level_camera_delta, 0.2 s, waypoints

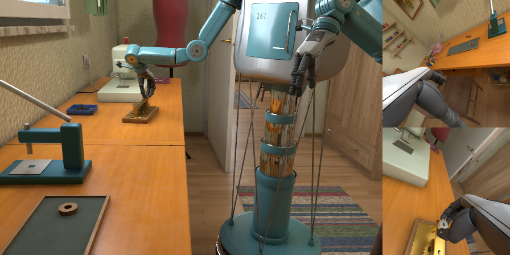R -207 330 1616, -1 100 0, 54 1 84, 18, tips 13 29 124, 23 63 125, 6 62 125. L 279 143 836, 0 100 0, 60 0 80, 96, tips 15 12 123, 21 -106 124, 4 -106 125. Base. Camera 413, 1 29 96, 100 -2 0

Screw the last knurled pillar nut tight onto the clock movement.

R500500501499554499485t504514496i500498499m500496499 L499499501 B500500500
